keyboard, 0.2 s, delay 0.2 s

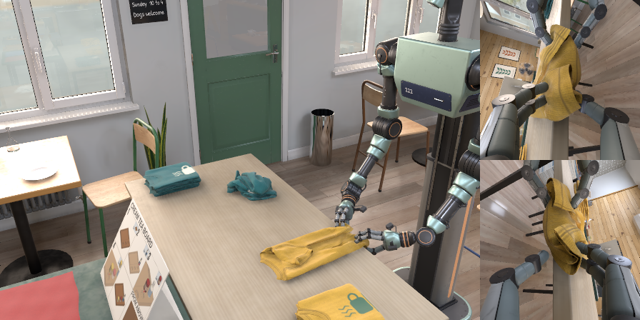R 372 1047 1494, -35 26 -90, -30 -94 -15, 38, tips 0 -26 144, 12 29 146, -12 29 146. L 421 1042 1394, -94 26 24, 30 94 16, 34, tips 0 25 144, 12 -25 146, -12 -27 146. Base. Camera 1035, -2 43 90, 100 4 0

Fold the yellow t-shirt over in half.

R> d1 r2 w1 x14 thumb 0 5 -1 index 0 -5 -1 middle 0 -5 -1 L> d2 r1 w1 x9 thumb 0 -8 -3 index 0 6 -2 middle 0 5 -2
